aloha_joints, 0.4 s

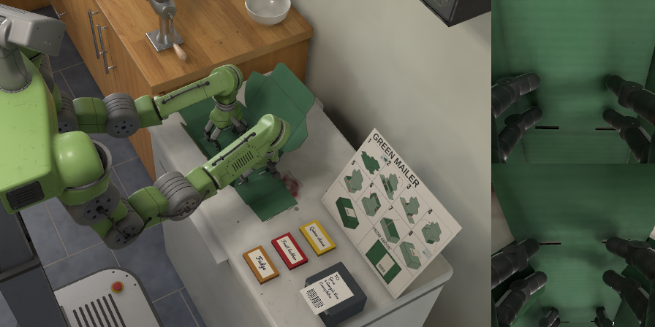R joints -9 17 47 39 62 -126 -127, 587 -42 27, -2 29 -96, -100 -6 0, 60, tips 19 -38 147, 18 38 146, -18 37 147, -18 -35 147. L joints -10 12 48 46 49 -134 63, 574 108 17, 1 1 -100, -100 -6 -1, 60, tips 18 38 147, 18 -38 146, -18 -39 147, -18 38 146. Torso joints 700. Base. Camera -55 -1093 1623, 31 53 -79, 88 -48 2
[-0.182, 0.213, 0.837, 0.795, 0.859, -2.335, 1.100, 0.48, 0.018, 0.038, 0.147, 0.018, -0.038, 0.146, -0.018, -0.039, 0.147, -0.018, 0.038, 0.146, -0.159, 0.294, 0.820, 0.680, 1.074, -2.195, -2.209, 0.48, 0.019, -0.038, 0.147, 0.018, 0.038, 0.146, -0.018, 0.037, 0.147, -0.018, -0.035, 0.147, 0.700, 0.000, 0.000, 0.000]

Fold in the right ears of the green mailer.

[-0.179, 0.212, 0.795, 0.806, 0.833, -2.286, 1.064, 0.54, 0.018, 0.038, 0.147, 0.018, -0.046, 0.148, -0.018, -0.035, 0.147, -0.018, 0.033, 0.148, -0.176, 0.404, 0.738, 0.624, 1.041, -2.142, -2.234, 0.48, 0.019, -0.038, 0.147, 0.018, 0.038, 0.146, -0.018, 0.038, 0.146, -0.018, -0.038, 0.147, 0.699, 0.000, 0.000, 0.000]
